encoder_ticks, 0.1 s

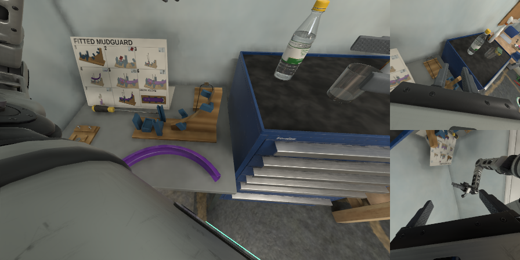R joints 42 32 -14 109 -63 73 -39, 406 -70 1163, -5 100 -7, -100 -5 -2, 110. L joints 42 75 6 129 -92 81 34, 410 290 1205, 79 -32 -53, -28 -95 16, 32. Torso joints 398. Base. Head 31 53. Camera 103 39 1263, 52 32 -80, 52 -85 0
2526,2408,1890,3292,1332,2883,1605,110,2524,2904,2113,3515,1007,2971,2435,32,398,0,0,2048,2406,2649

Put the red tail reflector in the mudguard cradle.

2528,2408,1890,3291,1333,2884,1605,110,2705,2863,1924,3492,994,3030,2475,32,397,0,0,2048,2406,2649
